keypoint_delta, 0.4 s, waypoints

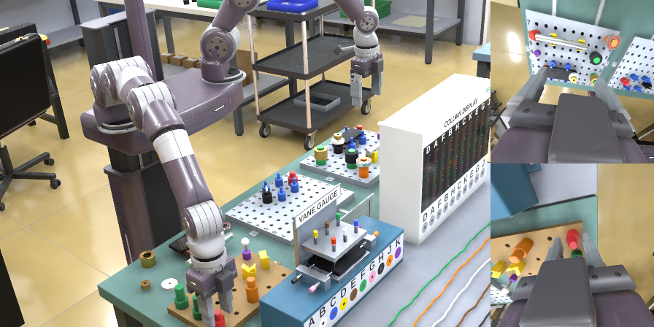R -137 837 981, 0 100 0, -67 0 -74, 41. L 290 676 1684, 0 100 0, -67 0 -74, 94. Base. Camera 892, -4 46 89, 100 10 0

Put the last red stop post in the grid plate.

R501519501498500498499499497 L500500499 B500500500
